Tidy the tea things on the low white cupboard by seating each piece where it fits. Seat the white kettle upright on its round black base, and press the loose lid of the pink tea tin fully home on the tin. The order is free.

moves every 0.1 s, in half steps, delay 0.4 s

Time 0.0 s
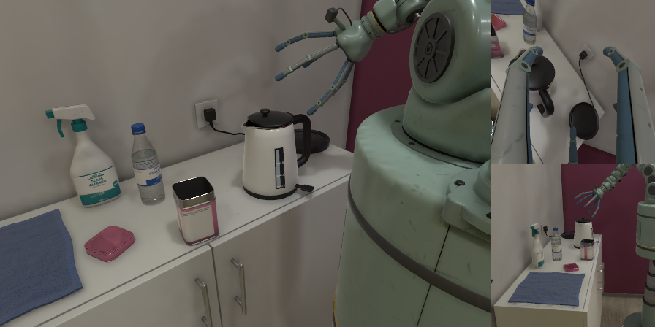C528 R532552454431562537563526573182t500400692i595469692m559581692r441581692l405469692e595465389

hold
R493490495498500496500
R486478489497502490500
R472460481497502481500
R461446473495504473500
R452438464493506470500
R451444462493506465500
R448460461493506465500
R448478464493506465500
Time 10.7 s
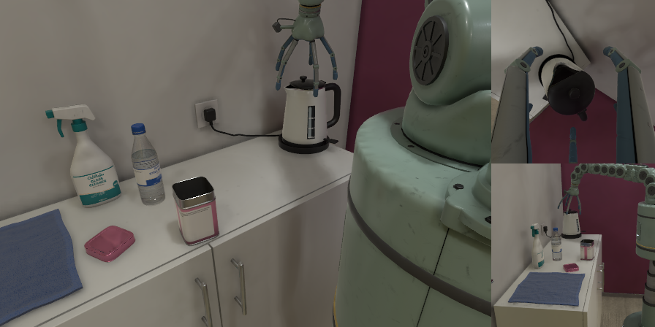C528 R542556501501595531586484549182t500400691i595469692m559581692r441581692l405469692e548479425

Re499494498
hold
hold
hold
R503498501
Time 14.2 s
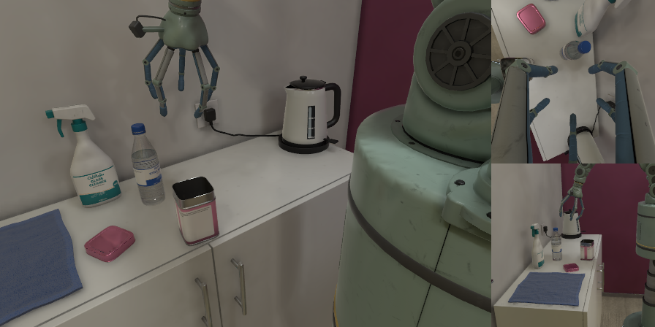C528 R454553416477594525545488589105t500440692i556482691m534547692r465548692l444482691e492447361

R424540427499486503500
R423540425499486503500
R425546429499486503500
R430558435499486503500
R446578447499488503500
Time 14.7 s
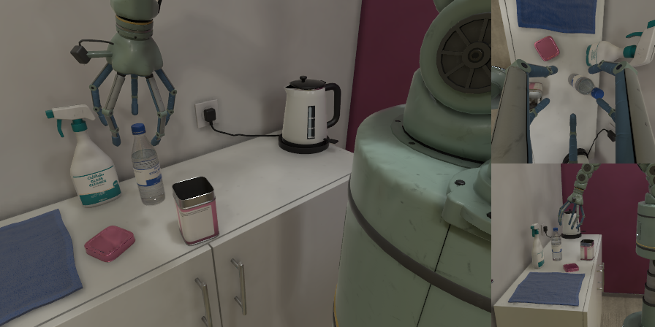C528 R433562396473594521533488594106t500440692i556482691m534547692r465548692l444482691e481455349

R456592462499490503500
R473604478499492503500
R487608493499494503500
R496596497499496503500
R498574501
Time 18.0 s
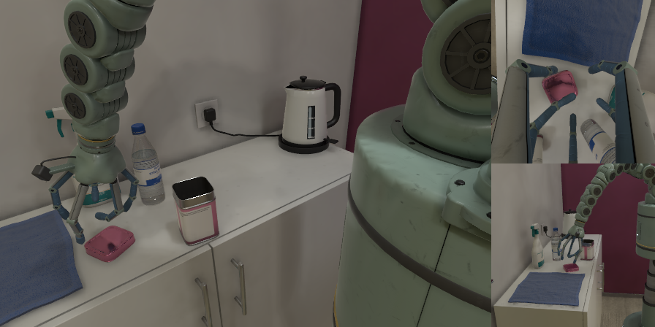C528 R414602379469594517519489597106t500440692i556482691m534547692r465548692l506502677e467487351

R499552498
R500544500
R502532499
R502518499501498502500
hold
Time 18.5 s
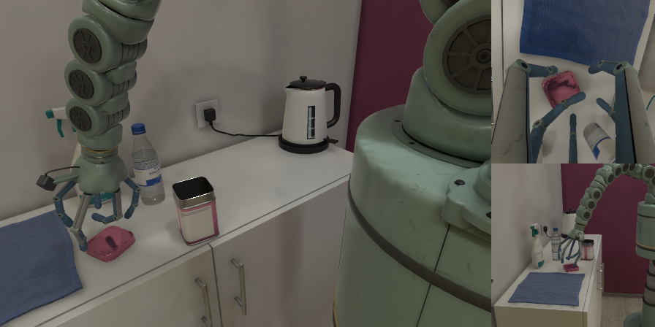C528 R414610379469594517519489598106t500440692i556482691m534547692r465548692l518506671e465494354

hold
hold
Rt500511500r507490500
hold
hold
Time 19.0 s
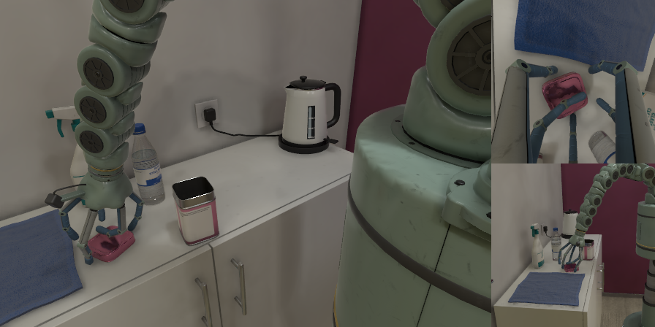C528 R414616379468593517518489598106t500440692i556482691m534547692r465548692l518506671e465497355

Rt500504500r504495500
Rt500506499r506492499
Rt500508499r508489499
Rt500510498r510487498
Rt500511498r511485497
Rt500513498
hold
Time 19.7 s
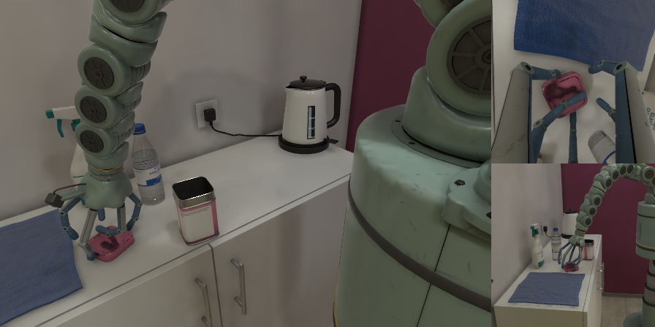C528 R414616379468593517518489598093t500450692i556482691m534547692r471540692l518506671e465497355

hold
R504480500500506500500
R507456501500510500500
R512428501500516500500
R520410503499520498500
R526398502499524498500
R533396503499526498500
R550408506499528498500
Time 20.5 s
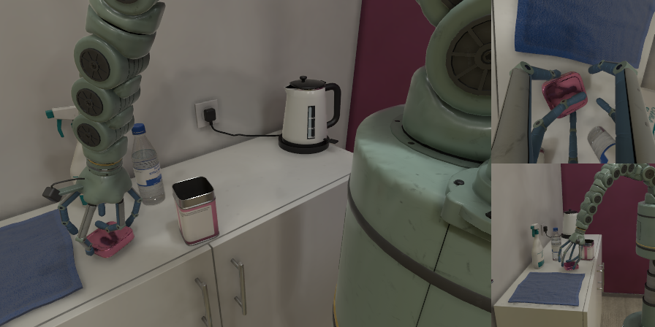C528 R415609379469593518523489597093t500450691i556482691m534547692r471540692l518506671e466490351

R566422511499530498500
R585448517498530496500
R592472520501530497500
R599494521501528497500
R601502517500526496500
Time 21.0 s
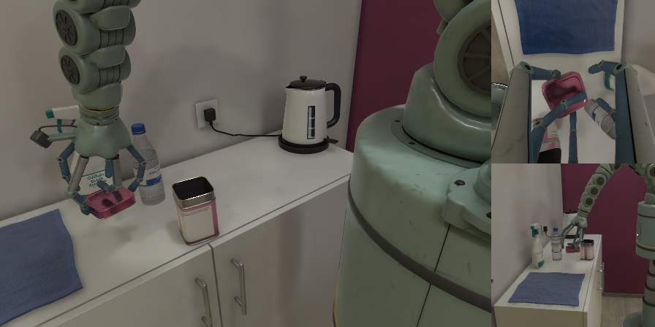C528 R424584381473593524544490589093t500450691i556482691m534547692r471540692l518506671e471467341

R600506518500526496500
R593510519500524496500
R574516516501518497500
R549520508501512497500
R526516502
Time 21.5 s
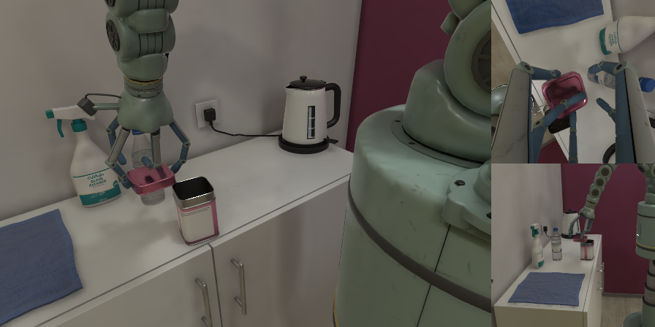C528 R449579386479593529565490576093t500450691i556482691m534547692r471540692l518506671e480458344

hold
hold
R500500500
R500502500
R501504502
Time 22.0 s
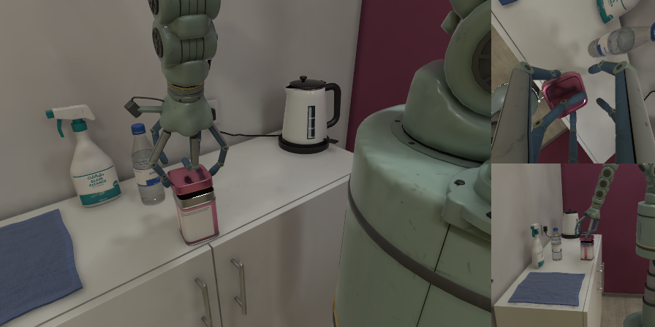C528 R463582389484594532573490567093t500450691i556482691m534547692r471540692l518506671e484459348

R501508502499500498500
R501510502497500499500
R501512502
R503512501
R502512499
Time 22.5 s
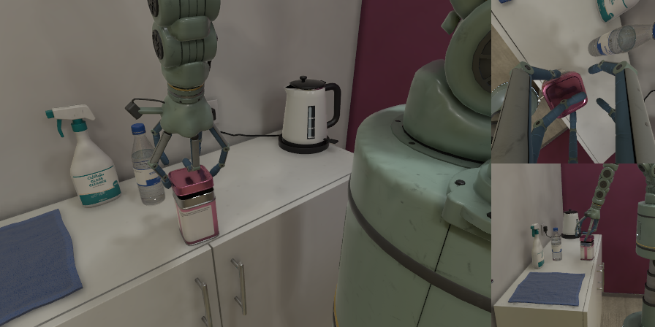C528 R463583390485594532573489567093t500450691i556482691m534547692r471540692l518506671e483460348

R501510497
R500510500
R500512500
R500512500
R500510500
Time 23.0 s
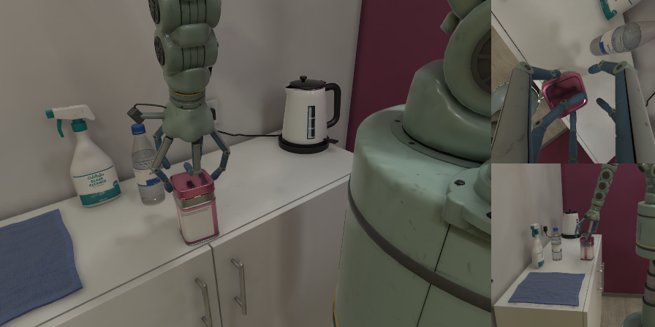C528 R464586390485594531573490567093t500450691i556482691m534547692r471540692l518506671e483462351

R498508501
hold
R500502500
hold
hold
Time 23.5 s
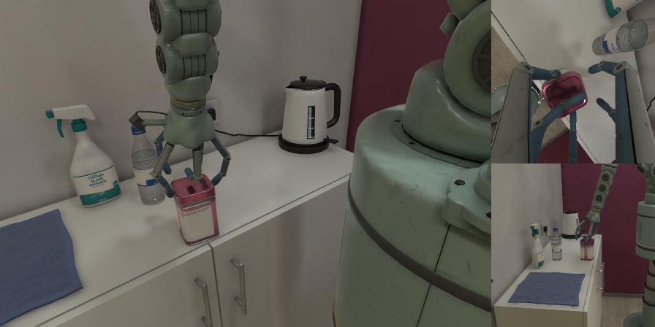C528 R464589390485594531573490567093t500450691i556482691m534547692r471540692l518506671e482465352

Rt500489500r494508500
Rt500480499r490514500
Rt500477499r489515500
Rt500494500r495507500
Rt500507501r501498500
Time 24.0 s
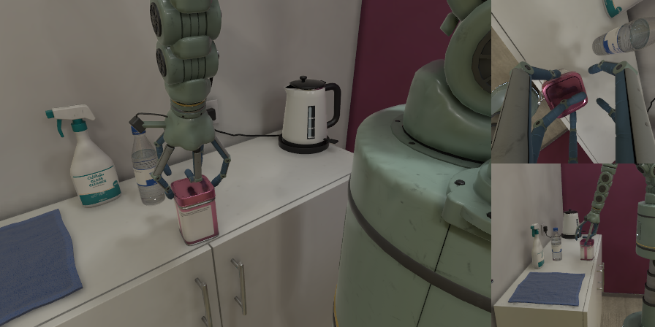C528 R463589390485594531573490567093t500450691i556482691m534547692r471540692l518506671e482465352

Rt500510501r503495500
Rt500506500
Rt500503500
hold
hold
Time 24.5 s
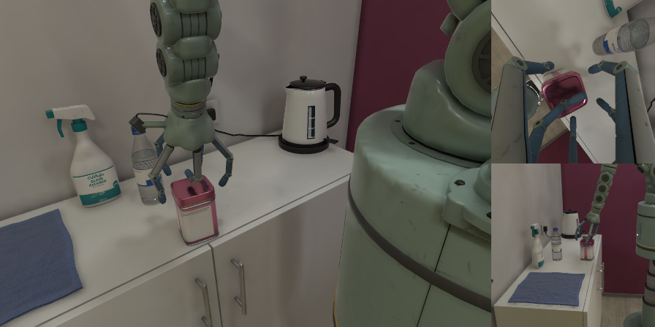C528 R464589390485594531573490567111t500437692i556482691m534547692r463551692l518506671e482465352

R500502500
R500506500
R500510500
R500510500
R500510500
R500512500
R502512499
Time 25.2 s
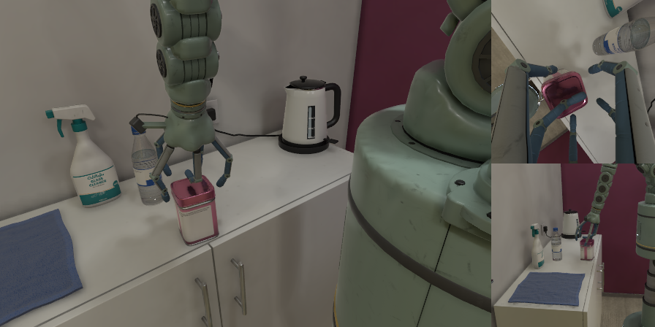C528 R463590390485594531573490567108t500440691i556482691m534547692r464549692l518506671e481466353

R502510499
R500510500
R500512500l499500500
R500514500l496499501
R501516502l491497505
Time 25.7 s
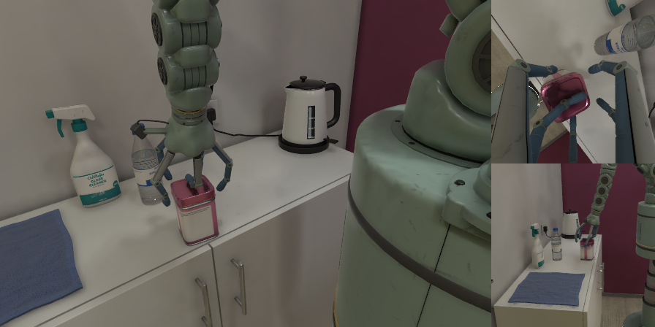C528 R464593390485594531573490567108t500440691i556482691m534547692r464549692l518506671e481468354

R501518502l486496510
R501520502l486495510
R499522503
R499526503l486495510
R498500501500500500500l486495510
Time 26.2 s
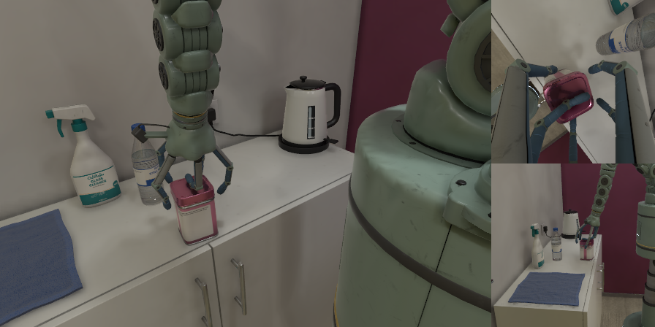C528 R463595389485594530573490568108t500440691i556482691m534547692r464549692l524508665e480469355

R499498503l486495511
Rl486496511
Rl488496509
Rl489496509
Rl490497508
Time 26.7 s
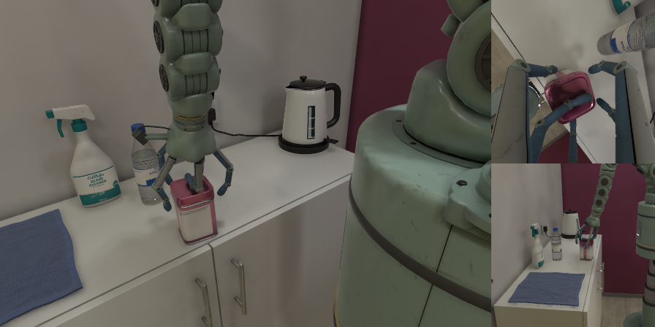C528 R463594390485594530573490568108t500440691i556482691m534547692r464549692l520507667e481469355

R503508501
R501500506l491497507
R498488513l492497507
R497466511l495498506
R497446506l501500502
R497440504l505502497
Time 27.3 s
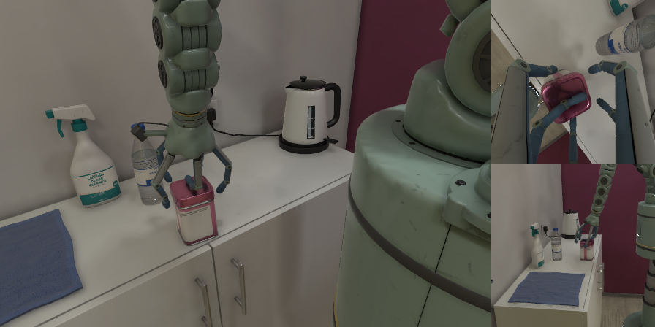C528 R463594390485594530573490568108t500440691i556482691m534547692r464549692l518506669e481468355

R501450502l505502495
R501472502l504501496
hold
hold
hold
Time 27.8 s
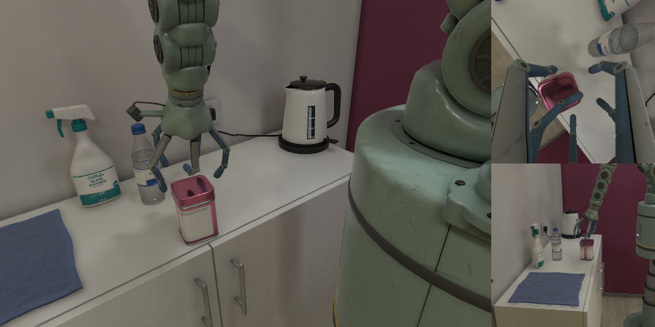C528 R462582392484594530573490568108t500440691i556482691m534547692r464549692l515505674e484459350

hold
hold
R506488490t500501500i501500500m501501500r501499500l436479521
R511474478t500495500i506498500m504505500r497503500l421474521
R517466471t500489500i511496500m507510500r494508500l435479512
R518464470t500485500i515495500m509513500r491512500l464488500
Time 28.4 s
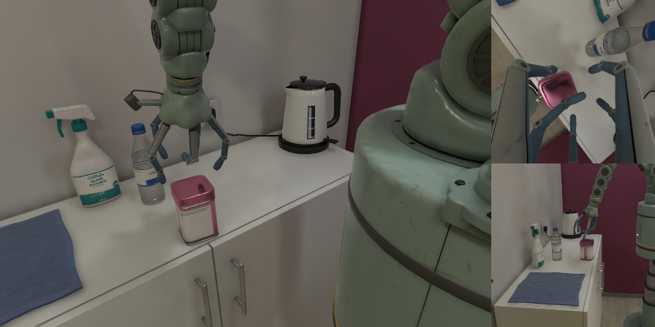C528 R462580392485594530573490568108t500440691i556482691m534547692r464549692l518506671e484458349

R517462471t500484500i516495500m510513500r490513500l478493499
R518462470t500485500i516495500m510513500r490514500l481494499
R519464472t500484500i516495500m510513500r490513499l483495499
R517462473t500483499i515495499m510513499r490513499l484495499
R516464474t500489500i511496500m507509500r493510500l489496500
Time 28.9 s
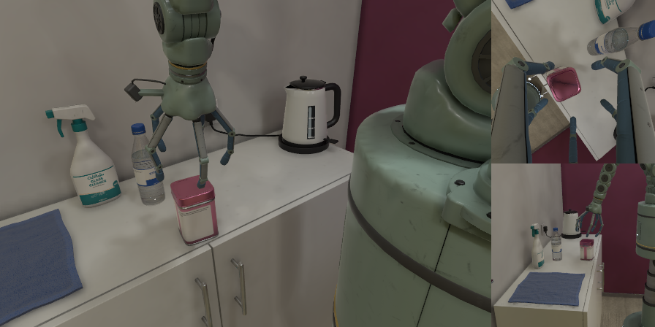C528 R466572386484594530573490568136t500426692i570477692m544560692r457560692l432478693e489450342

R513470477t500495500r496505500l494498500
R509482486t500499500m501501500
hold
hold
hold
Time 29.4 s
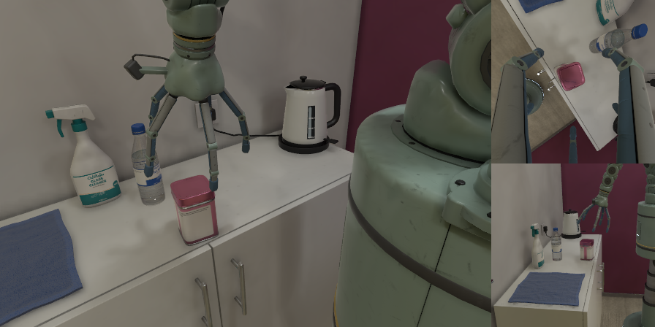C528 R471563378484594531573490568182t500401691i595469691m559581691r441581692l405469692e496442331

hold
hold
hold
hold
hold
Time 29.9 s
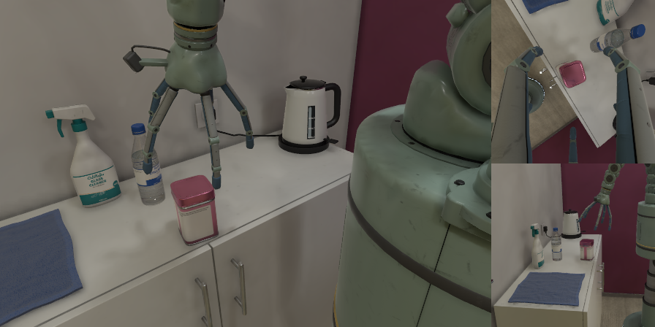C528 R472561377485594530573490568182t500400691i596469692m559581691r441581692l404469692e496442330

hold
hold
hold
hold
hold
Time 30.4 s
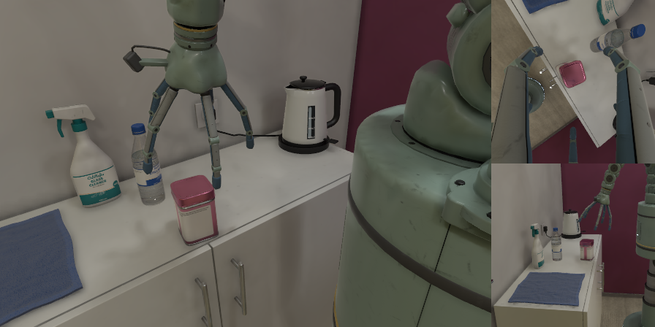C528 R472561377485594530573490568182t500400691i596469692m559581691r441581692l404469692e496442330

hold
hold
hold
hold
hold
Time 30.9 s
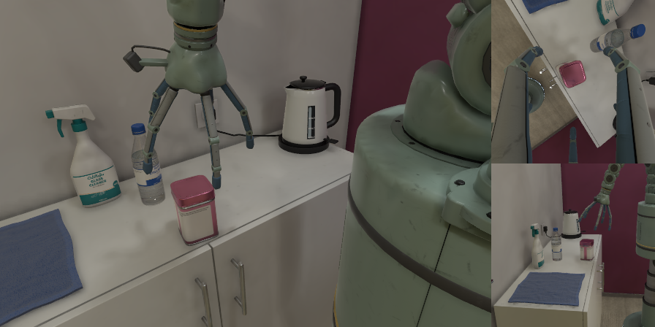C528 R472561377485594530573490568182t500400691i596469692m559581691r441581692l404469692e496442330

done
